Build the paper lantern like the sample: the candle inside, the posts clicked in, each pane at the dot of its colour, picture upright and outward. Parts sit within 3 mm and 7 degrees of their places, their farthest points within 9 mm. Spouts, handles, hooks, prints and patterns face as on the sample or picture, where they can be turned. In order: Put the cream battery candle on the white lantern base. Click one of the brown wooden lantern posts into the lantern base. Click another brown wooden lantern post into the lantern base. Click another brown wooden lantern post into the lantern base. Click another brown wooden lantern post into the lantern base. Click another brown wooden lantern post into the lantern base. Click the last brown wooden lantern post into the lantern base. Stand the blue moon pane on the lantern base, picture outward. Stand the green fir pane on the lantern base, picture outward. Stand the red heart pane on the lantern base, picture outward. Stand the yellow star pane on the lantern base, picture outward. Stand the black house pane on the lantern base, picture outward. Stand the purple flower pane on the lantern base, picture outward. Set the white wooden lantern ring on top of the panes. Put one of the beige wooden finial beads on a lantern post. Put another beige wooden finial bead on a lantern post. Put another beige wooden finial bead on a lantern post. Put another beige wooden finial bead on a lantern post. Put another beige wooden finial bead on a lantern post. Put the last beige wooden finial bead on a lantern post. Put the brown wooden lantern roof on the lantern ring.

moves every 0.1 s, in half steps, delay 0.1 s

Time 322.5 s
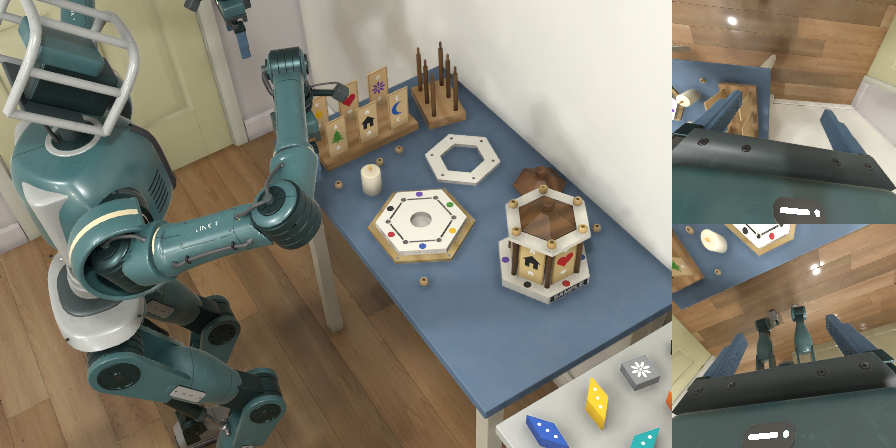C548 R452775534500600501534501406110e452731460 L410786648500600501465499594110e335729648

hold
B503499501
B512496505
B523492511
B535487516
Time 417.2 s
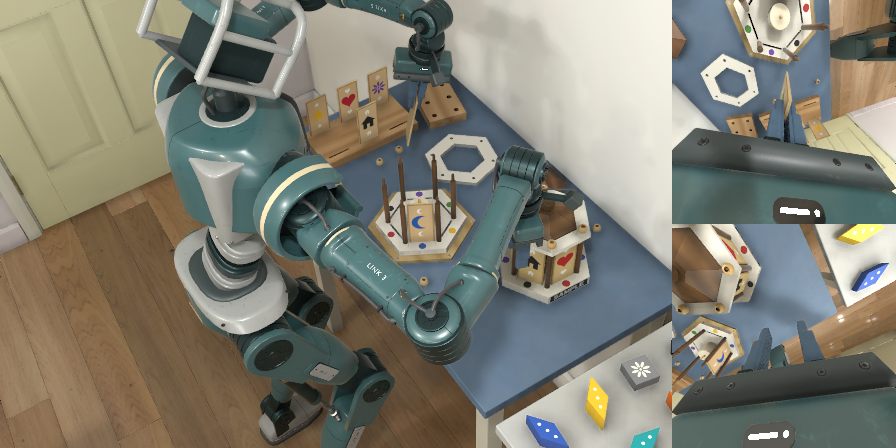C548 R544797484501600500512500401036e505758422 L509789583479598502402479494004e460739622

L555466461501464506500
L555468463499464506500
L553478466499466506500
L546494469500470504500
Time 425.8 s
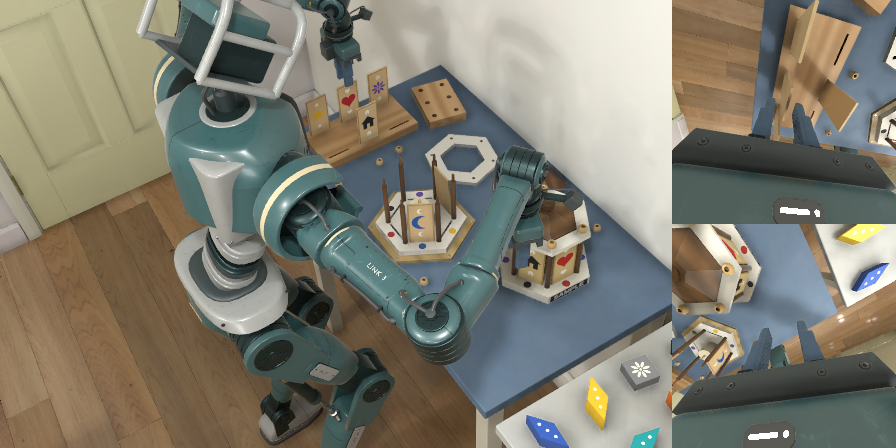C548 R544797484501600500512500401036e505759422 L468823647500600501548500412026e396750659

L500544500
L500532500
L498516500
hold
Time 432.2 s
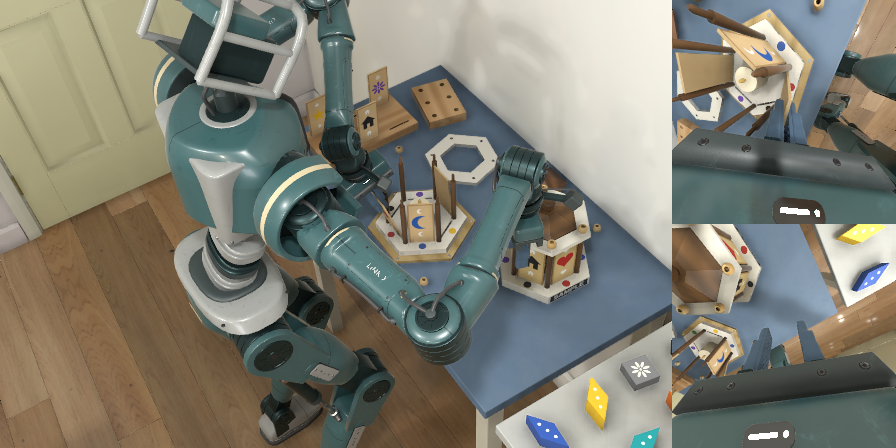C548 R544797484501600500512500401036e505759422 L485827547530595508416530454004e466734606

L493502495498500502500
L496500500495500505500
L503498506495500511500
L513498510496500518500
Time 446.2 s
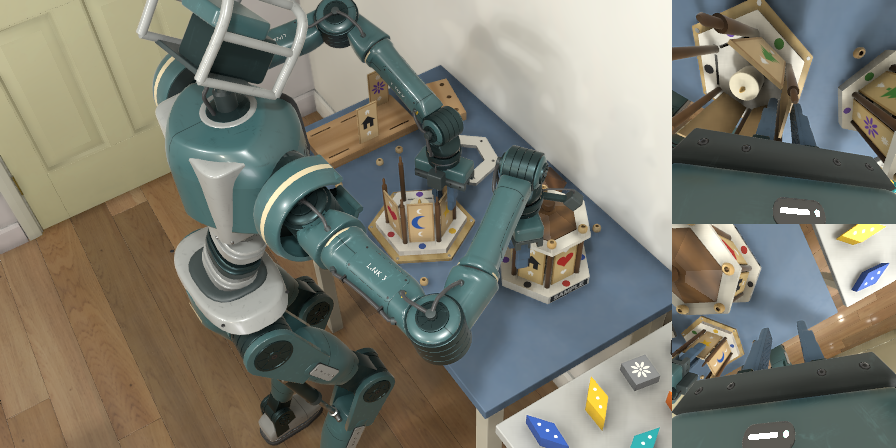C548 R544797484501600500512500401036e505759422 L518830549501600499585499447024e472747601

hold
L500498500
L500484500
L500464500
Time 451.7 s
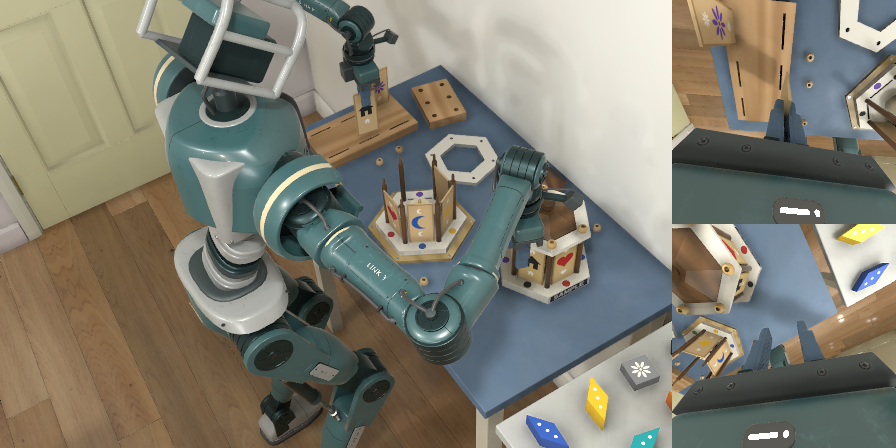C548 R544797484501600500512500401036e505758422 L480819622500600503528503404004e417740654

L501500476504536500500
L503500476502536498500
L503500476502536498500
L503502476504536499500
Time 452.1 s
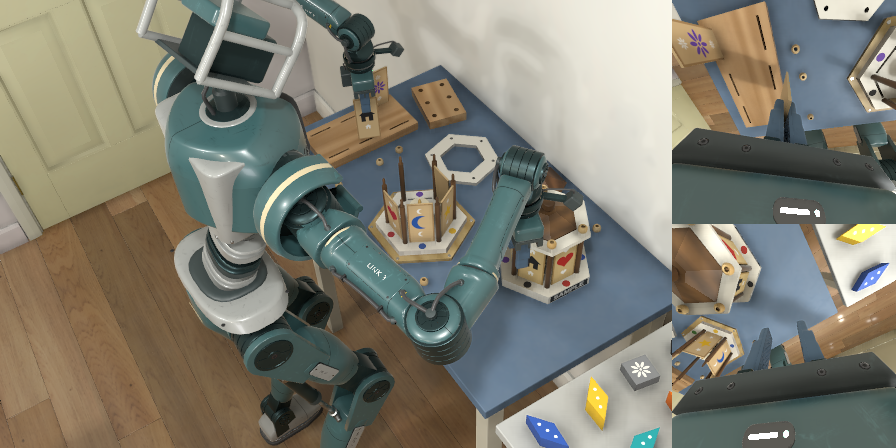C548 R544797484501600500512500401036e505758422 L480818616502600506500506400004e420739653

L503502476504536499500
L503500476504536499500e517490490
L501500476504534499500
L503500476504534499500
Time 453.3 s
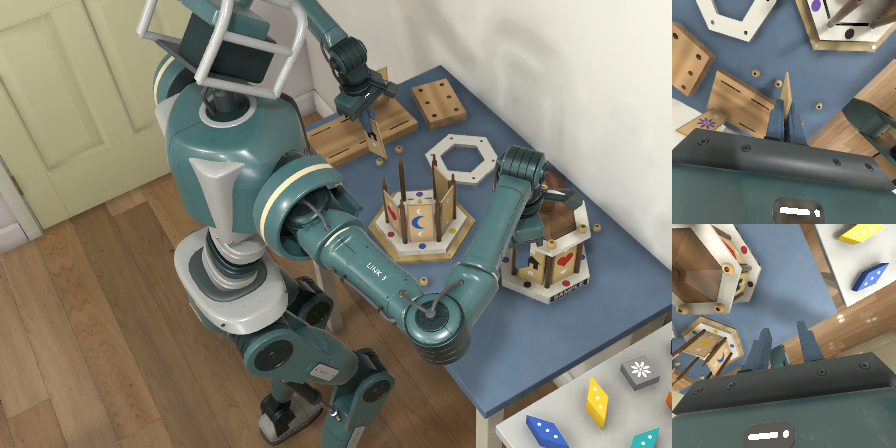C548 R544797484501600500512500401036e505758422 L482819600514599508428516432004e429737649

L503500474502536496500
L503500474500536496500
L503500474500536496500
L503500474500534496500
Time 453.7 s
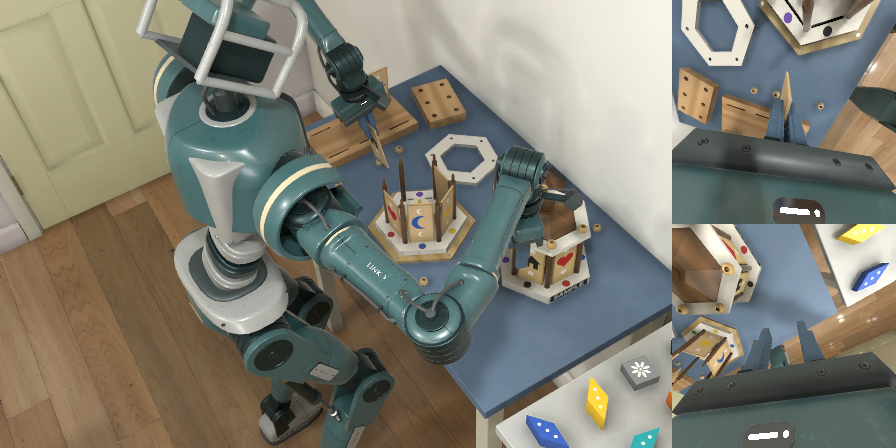C548 R544797484501600500512500401036e505758422 L483819594519598505413519455004e431737648

L503500474500534496500
L503500474500536496500
L503500472500536496500
L503500472500536496500e509496493
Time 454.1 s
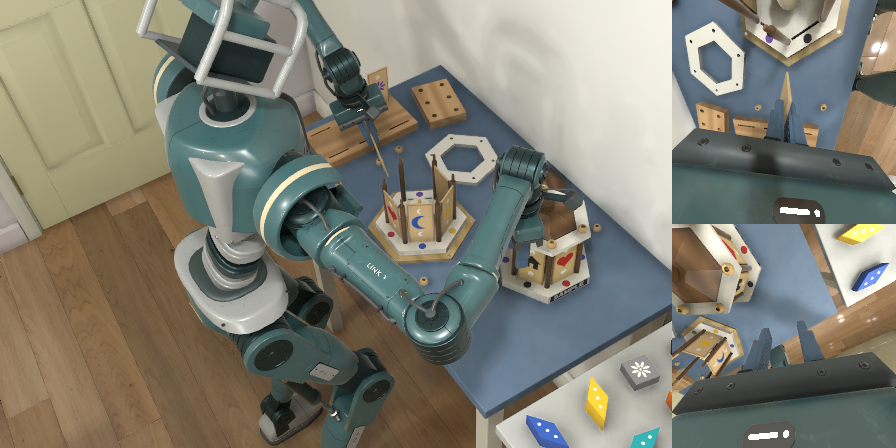C548 R544797484501600500512500401036e505758422 L483819589522598501405522477004e433738647

L503500474500536496500e509498493
L501500474499534496500e507500495
L501500474499534496500
L501500474499536496500
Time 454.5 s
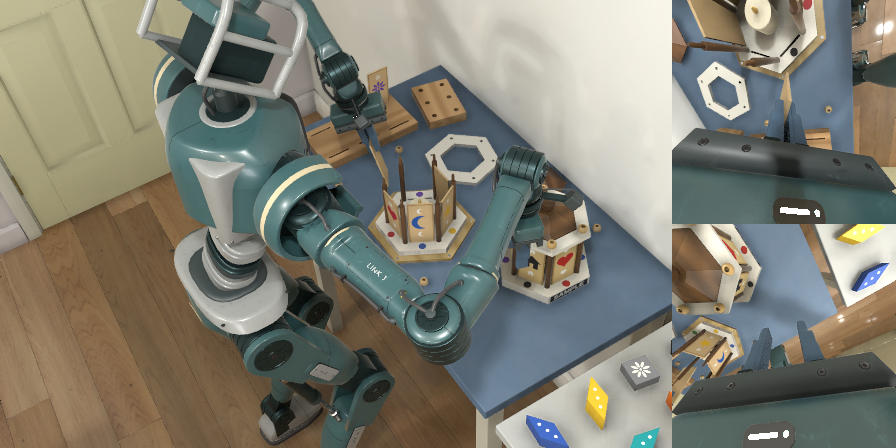C548 R544797484501600500512500401036e505759422 L484819582525597494403525506004e435738646

L503500472499536496500
L503500472499534496500
L501500472497534496500
L501500474496534498500
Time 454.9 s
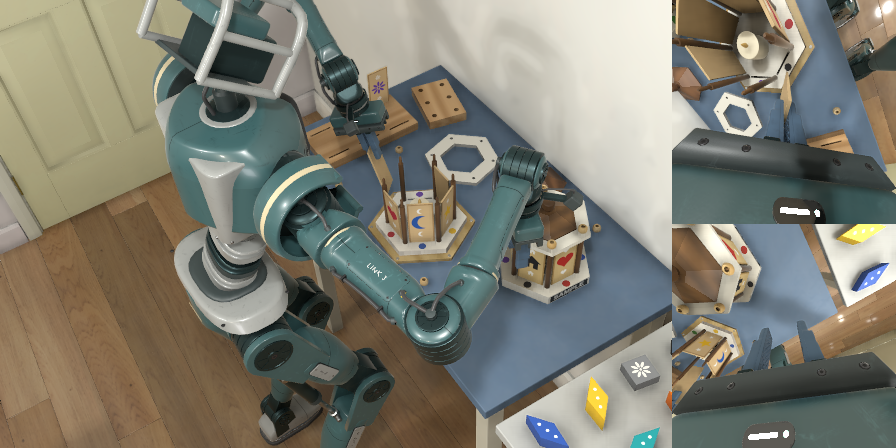C548 R544797484501600500512500401036e505759422 L484819576525596486410529532004e436739645

L501502476498532498500
L501510480498524498500
L500520486498518498500
L499528494e510512497
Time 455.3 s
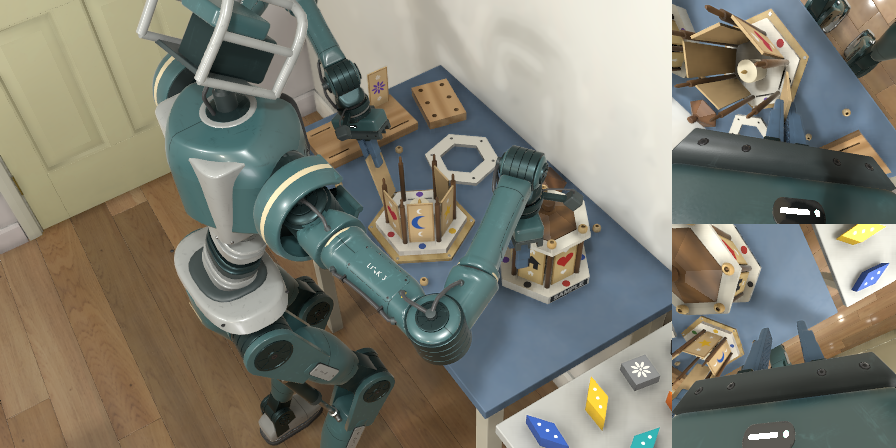C548 R544797484501600500512500401036e505759422 L484821572524595480418530548004e439742645

L500530498500504500500
L500518498
hold
hold
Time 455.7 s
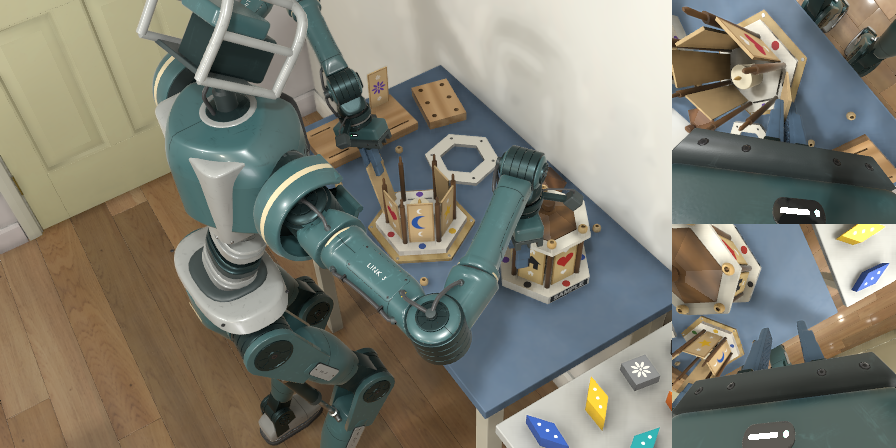C548 R544797484501600500512500401036e505759422 L484825571523595480419530550004e440743644

hold
L513502494
L524506489
L517508492
L504508499
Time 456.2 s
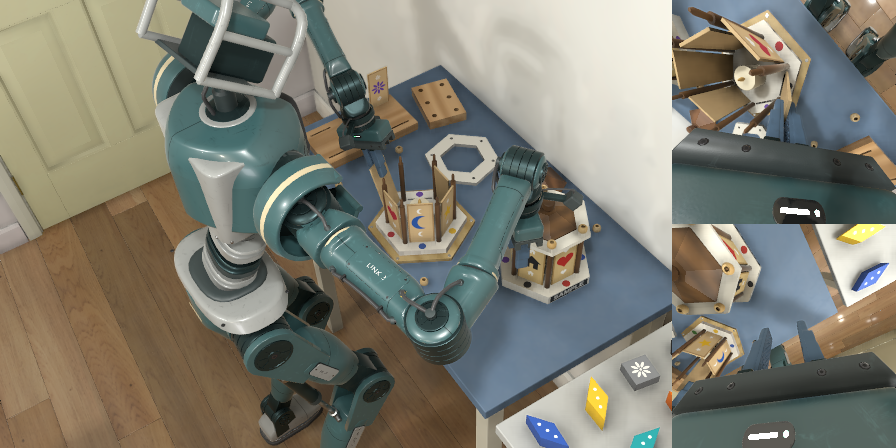C548 R544797484501600500512500401036e505759422 L487826570523595480419530550004e443744642

L500508500
L500506500
L496504501
L493502505502500502500
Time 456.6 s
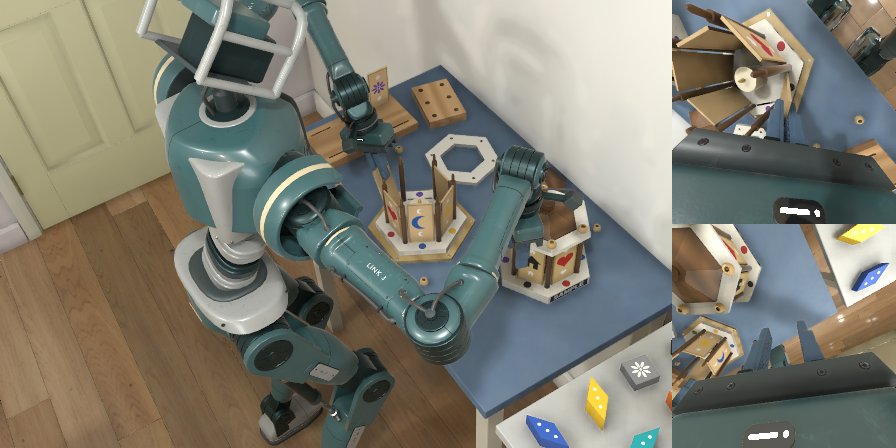C548 R544797484501600500512500401036e505759422 L487827570523595480419530550004e443745643

L500500504503502506500
L508498501507502511500
L513498494512500514500
L514500486518498514500
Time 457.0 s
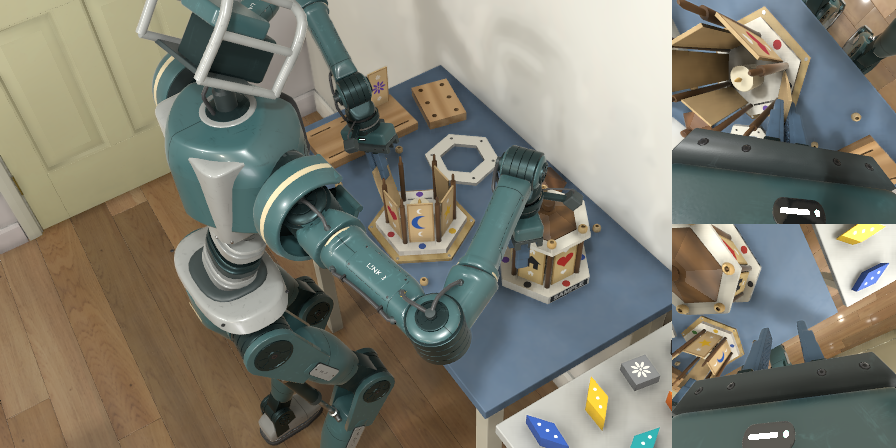C548 R544797484501600500512500401036e505759422 L488827570517597483418524551004e447744639

L516502482522500515500
L518504482520500517500
L516506486514500516500
L511510491509500511500
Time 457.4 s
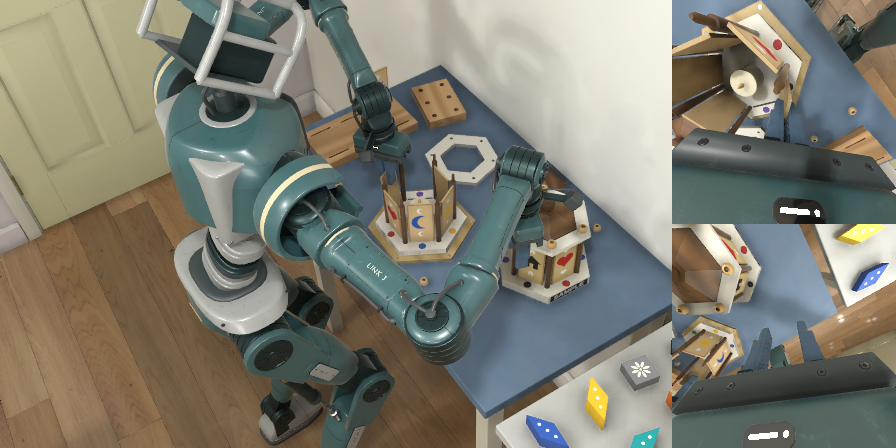C548 R544797484501600500512500401036e505759422 L491828566505600497416506553004e458743628

L507510495
L502510498500500502500
hold
hold
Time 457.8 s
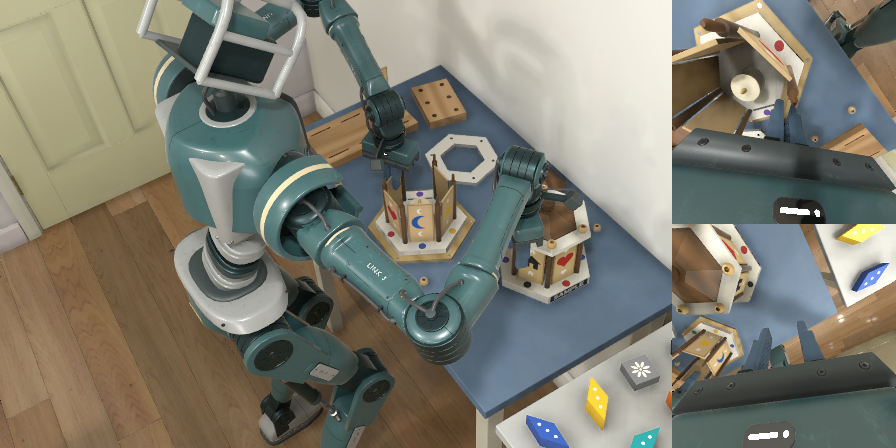C548 R544797484501600500512500401036e505759422 L492830565501600500415501553004e459744626

hold
L500500500500500500522
hold
hold
hold
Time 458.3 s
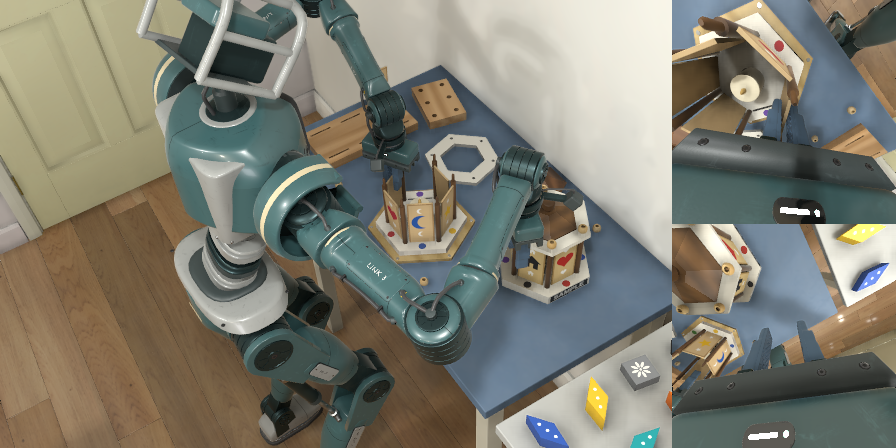C548 R544797484501600500512500401036e505759422 L492830565501600500415501553018e459744626

hold
hold
L500492500
L498474500e494478499
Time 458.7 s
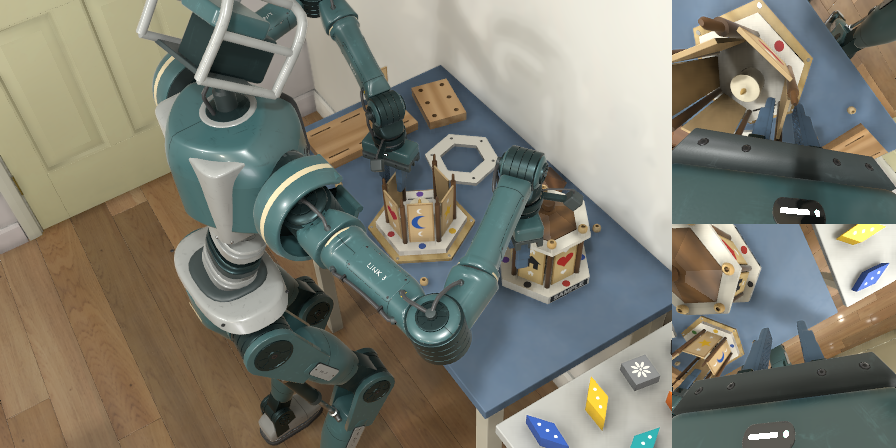C548 R544797484501600500512500401036e505759422 L492830565501600500415501553026e459744626

L500450502
L500428504
L498426516500502500500
L498438534500506500500
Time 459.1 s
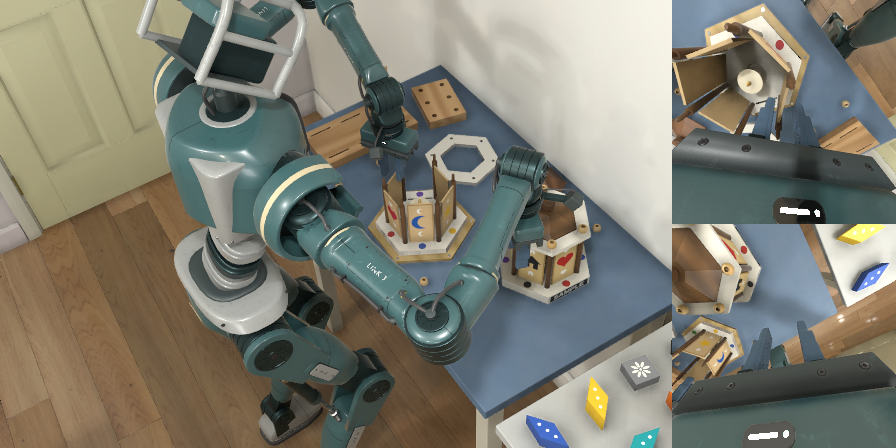C548 R544797484501600500512500401036e505759422 L492817566501600500416501554026e455736628

L497460558500510500500
L494486584500514500500
L494502600500516500500
L493508606500516502500e437510553
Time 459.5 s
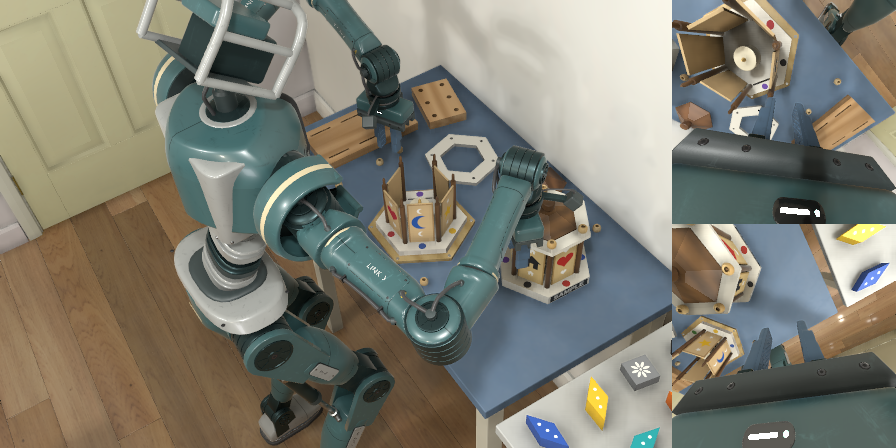C548 R544797484501600500512500401036e505759422 L491811581502600500420502561026e443736639

L493510606502516502500
L495510606502518500500
L493510606500518500500
L493510608500518500500
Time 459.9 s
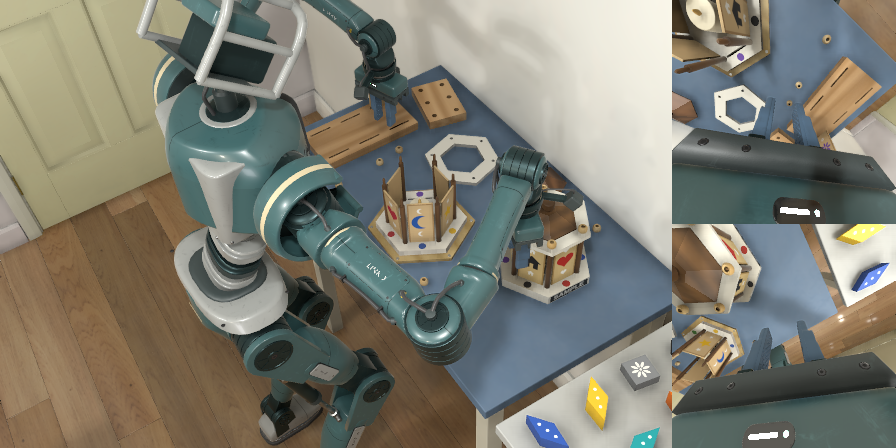C548 R544797484501600500512500401036e505759422 L490813605501600500429501570026e429740649

L493510608502518500500
L493510606502518500500e451510520
L493510606500518500500
L495510606500516500500
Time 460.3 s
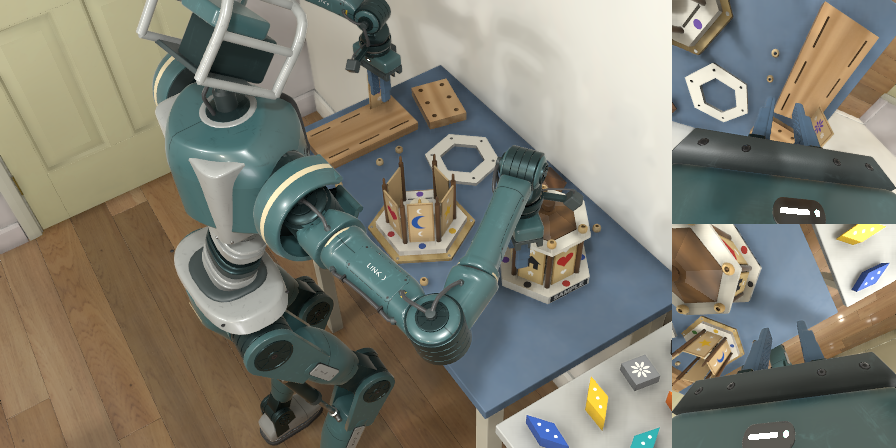C548 R544797484501600500512500401036e505759422 L489815629501600500439501579026e418743655

L493510602502516500500
L494508594502516500500
L497506576502514500500
L497506554500510500500
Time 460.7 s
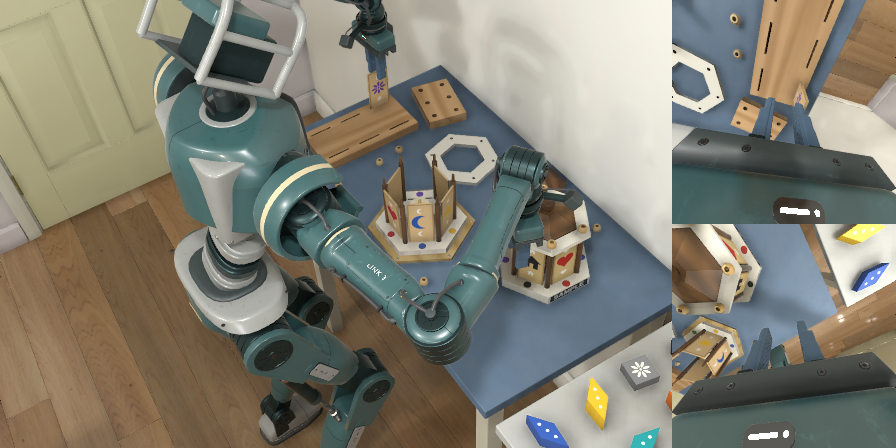C548 R544797484501600500512500401036e505759422 L487817648501600500448500585026e414746656

L498502530
L499500512
hold
hold
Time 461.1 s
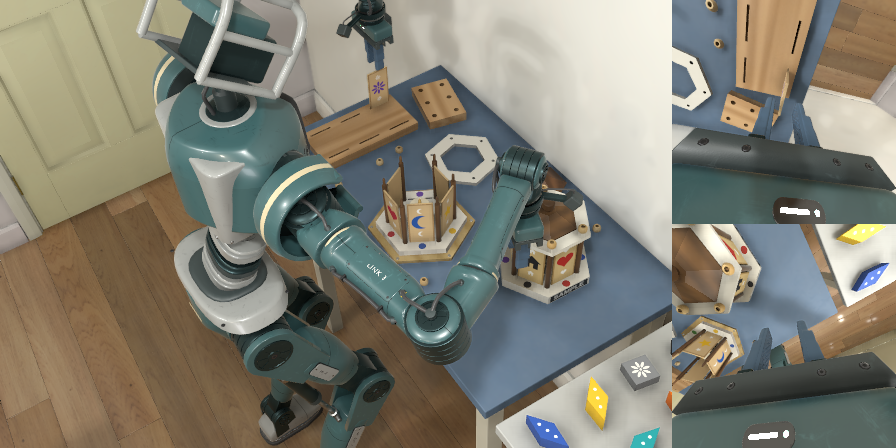C548 R544797484501600500512500401036e505759422 L487817656501600500452500587026e413748657

hold
hold
L500512502502502498500
L499528506
L497544506
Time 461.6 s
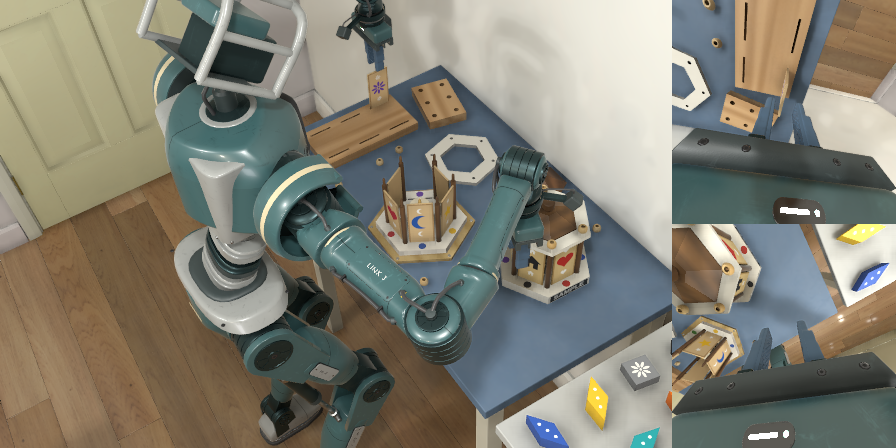C548 R544797484501600500512500401036e505759422 L487820657501600501452500588026e413749657

L500550502e512512500
L500544500
L500530498
L500516500
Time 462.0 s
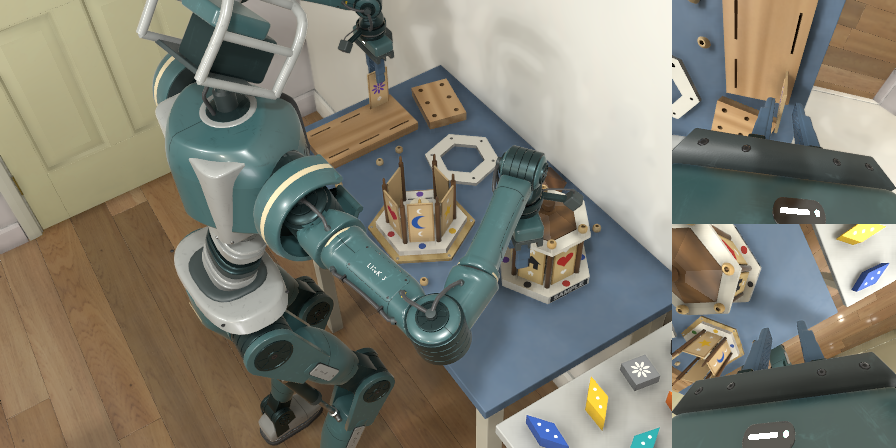C548 R544797484501600500512500401036e505759422 L487829657501600501452500588026e414752657

hold
L500500500
L500500500500500500474
hold
hold
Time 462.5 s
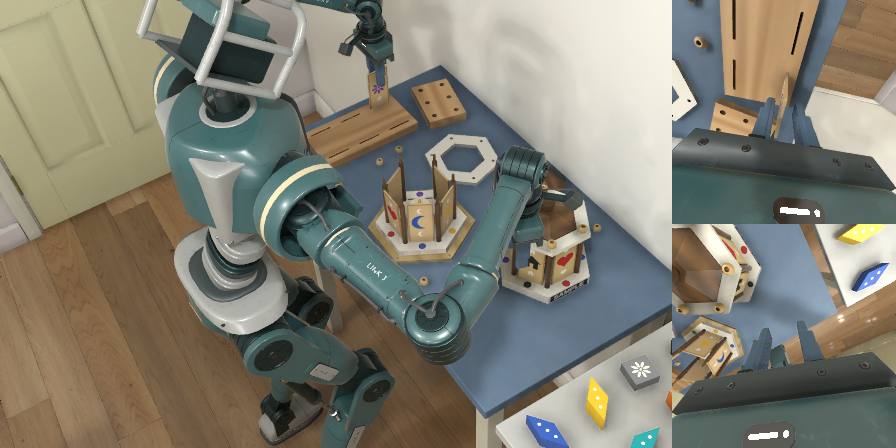C548 R544797484501600500512500401036e505759422 L487830657501600501452500588021e415752657

hold
hold
hold
hold
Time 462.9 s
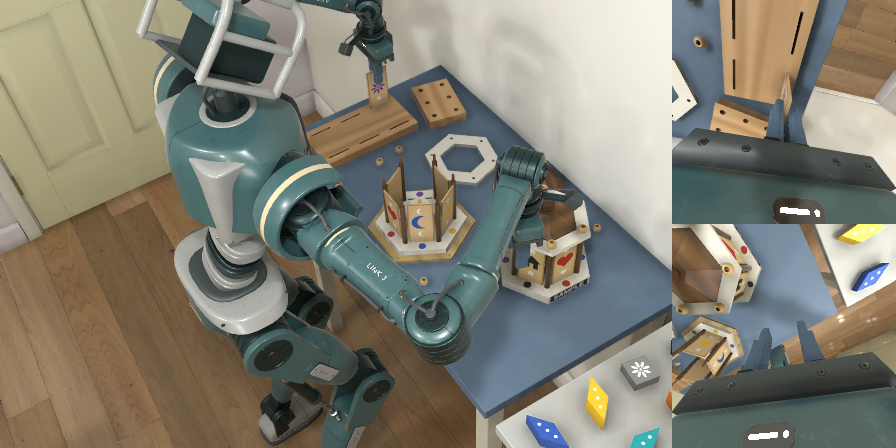C548 R544797484501600500512500401036e505759422 L487830657501600501452500588004e415752657

hold
L500482500
L500464498
L500452496500498500500
L501450494502492502500
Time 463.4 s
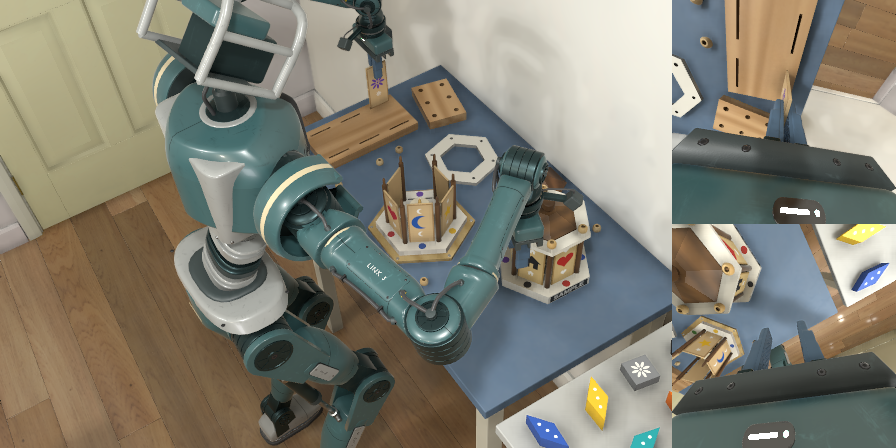C548 R544797484501600500512500401036e505759422 L487824657502600501452500588004e413750657

L504464486502484502500
L507484479502478500500
L509496473502472502500
L510500469504466502500
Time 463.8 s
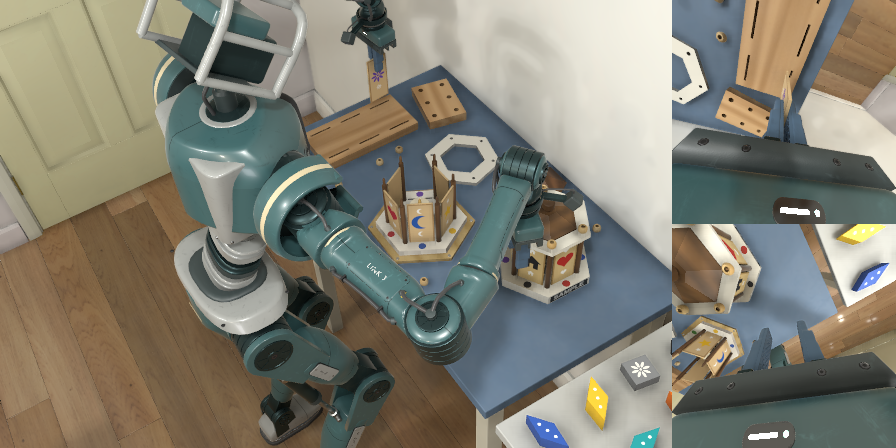C548 R544797484501600500512500401036e505759422 L488819652500600503438498579004e415747656

L510500465504464502500
L508500465504464502500
L508500465502462502500e525488491
L510500465502462502500
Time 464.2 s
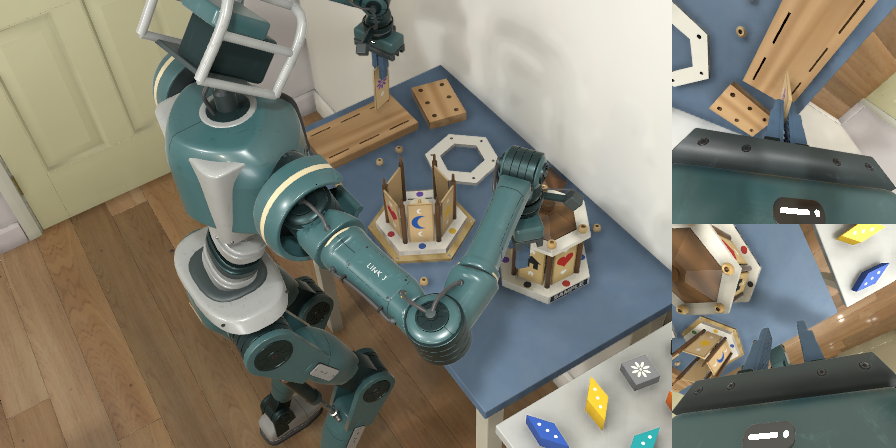C548 R544797484501600500512500401036e505758422 L490819645497600505419495558004e420745654

L510500465504464502500
L508502465503464504500
L508500465501462504500
L510500465501462504500
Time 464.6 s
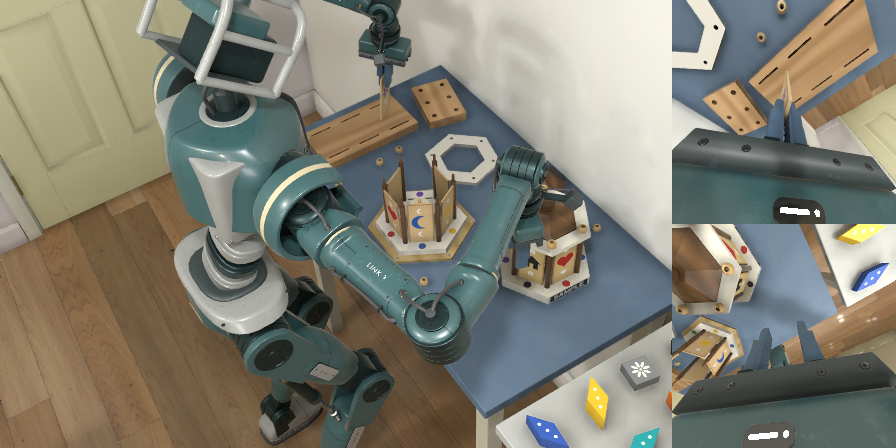C548 R544797484501600500512500401036e505758422 L492819637493600505406492533004e426744652

L508500465501464504500
L508500465501464504500
L508500465500462502500
L511500463500462502500
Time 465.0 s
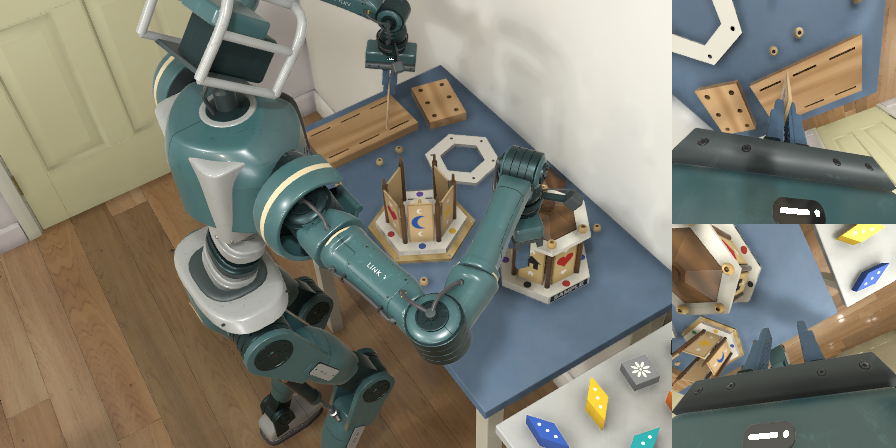C548 R544797484501600500512500401036e505758422 L494819629489599503401489505004e432743649

L511500463501464504500e528494483
L511500463501464506500e529490481
L509500463500462504500
L508500465500462504500
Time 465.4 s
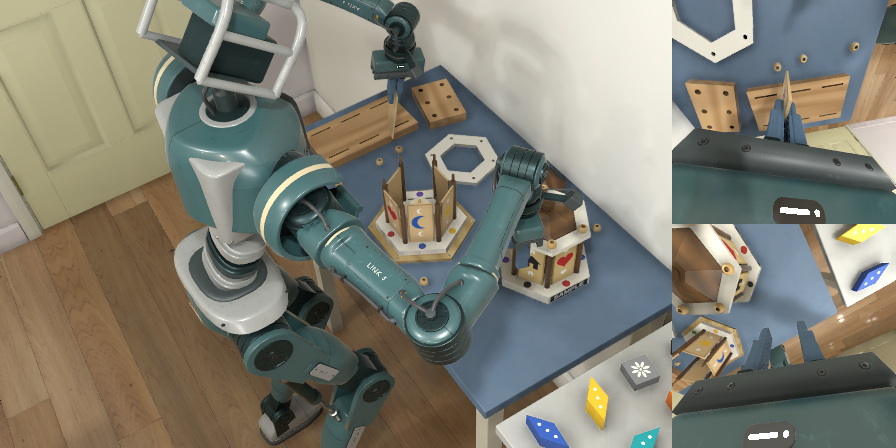C548 R544797484501600500512500401036e505759422 L496819622485599501403486481004e436742647

L510500465500464504500
L511500463498464504500
L509500461498462504500
L509500463498462504500
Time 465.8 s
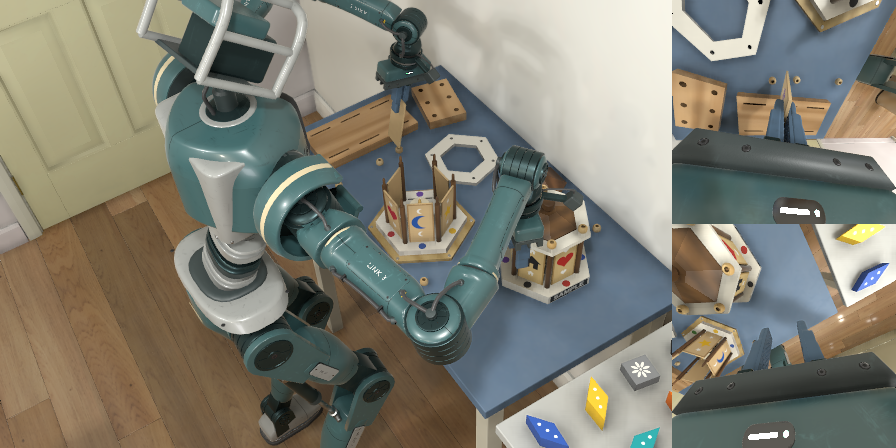C548 R544797484501600500512500401036e505758422 L498819612483598494415482451004e442742643

L511500463498464504500
L513500463498464504500
L511500463498464504500
L511500463498462502500
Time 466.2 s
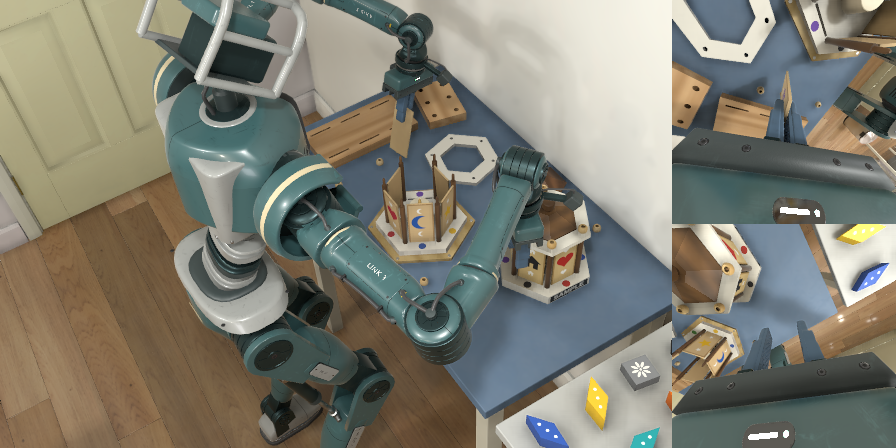C548 R544797484501600500512500401036e505758422 L501819604483598487432479430004e445743641

L511500463498462502500e512490487
L511500463498464504500e514492486
L513498463498464504500
L513500461496462501500
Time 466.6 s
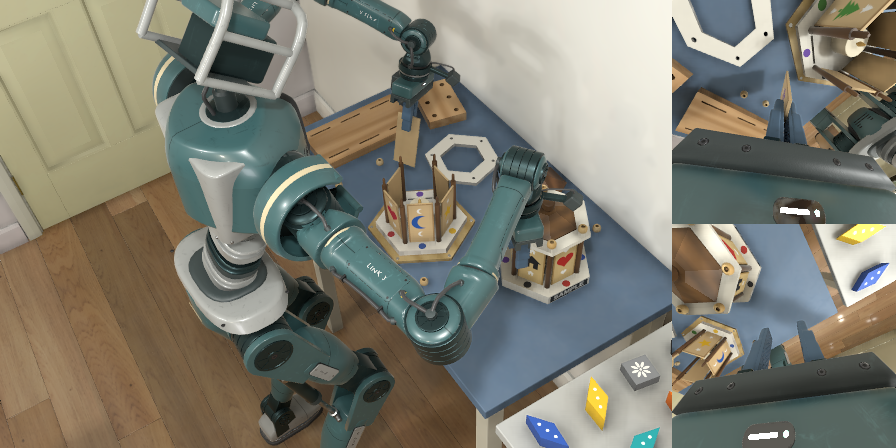C548 R544797484501600500512500401036e505759422 L503819596485597481455476414004e448741638

L513500463496462501500
L511500463496464501500
L511500463496466501500
L512502467496466501500
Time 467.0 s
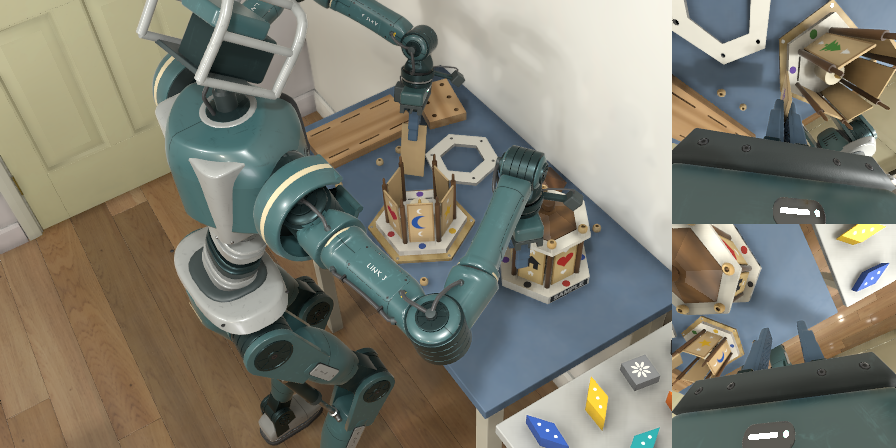C548 R544797484501600500512500401036e505759422 L506819588490596474481473406004e449741636

L509510473496472501500
L506518481498480500500
L503528488498488500500
L503530494
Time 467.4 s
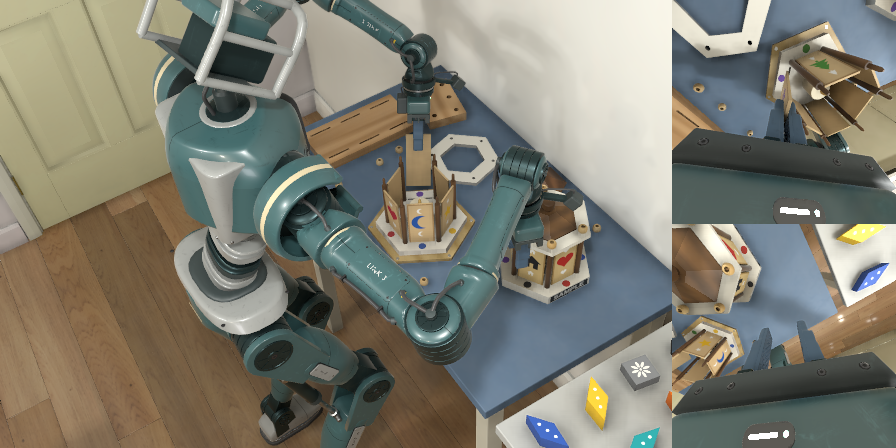C548 R544797484501600500512500401036e505759422 L507822583494595471497470405004e451743635

L500520498
L500506500502500500500
hold
L500500502500500500500
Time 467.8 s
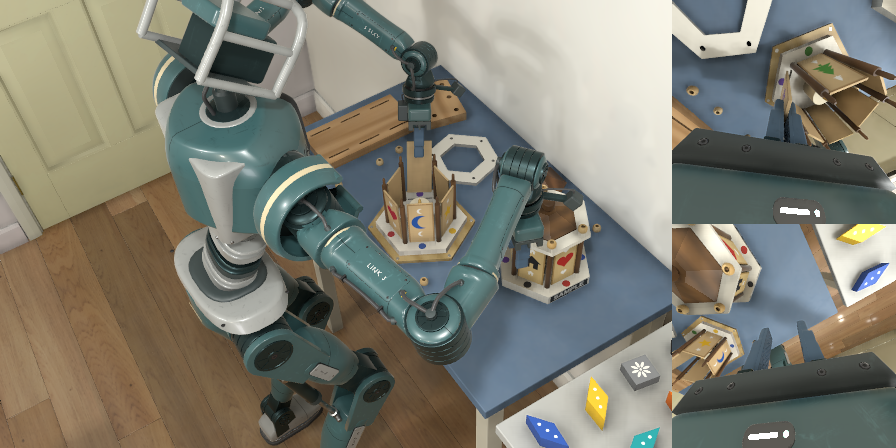C548 R544797484501600500512500401036e505759422 L507825583494596471497471404004e451744635

L500500500
L500502488
L499506478500500502500
L500508482
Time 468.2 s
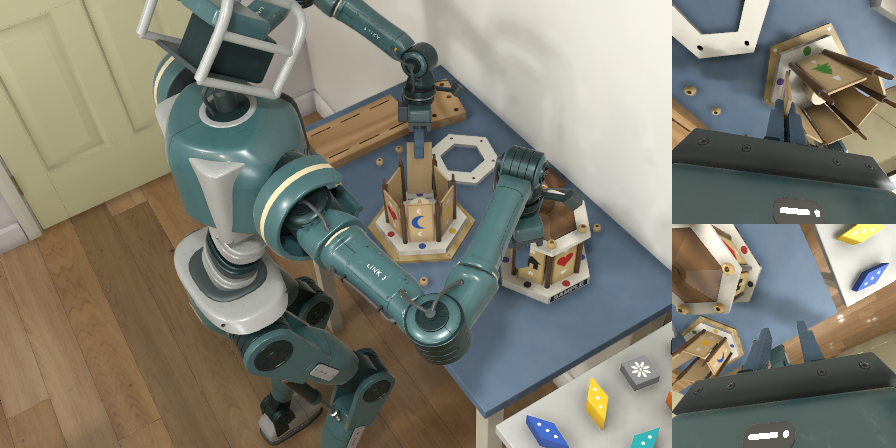C548 R544797484501600500512500401036e505759422 L507826580494595471497470405004e452744634

L501508494
L500508500
L500506502
L499504506502500500500
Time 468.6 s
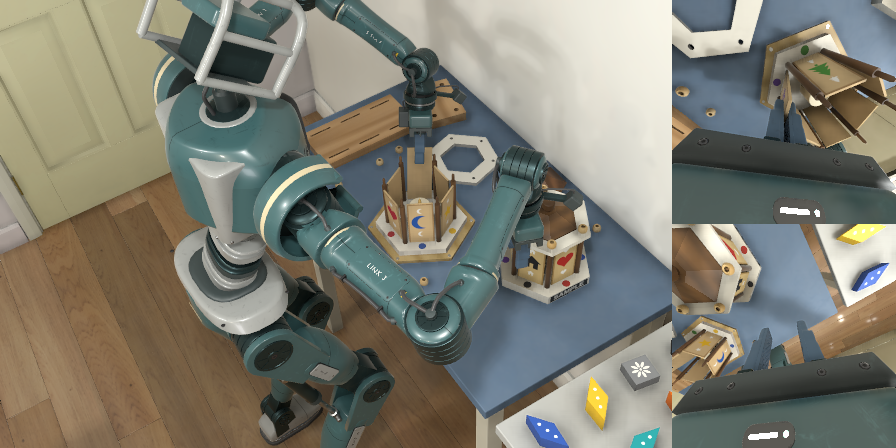C548 R544797484501600500512500401036e505759422 L507827580493595470497470405004e453745634

L501502508504500500500
L504500502508500499500
L505500495512500500500
L500500486517500496500
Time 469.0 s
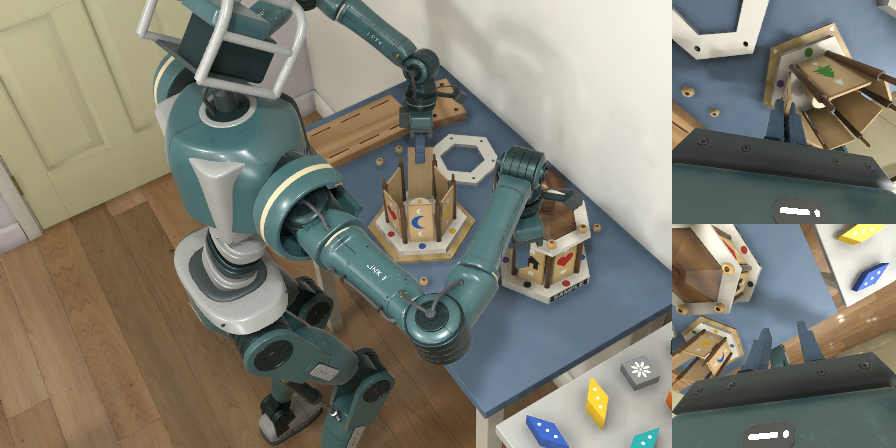C548 R544797484501600500512500401036e505759422 L508827580493597476497476403004e455743632

L495500479521500491500
L493500475525500491500e520452452
L495502475525500493500
L497506479521500497500
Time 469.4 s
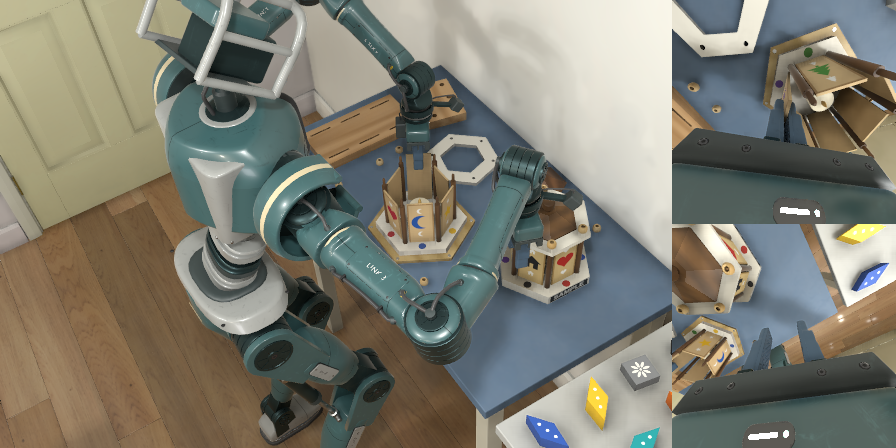C548 R544797484501600500512500401036e505759422 L506828575499600493496493400004e459735622

L498510488514500498500
L499512494
L499508496
L500504498
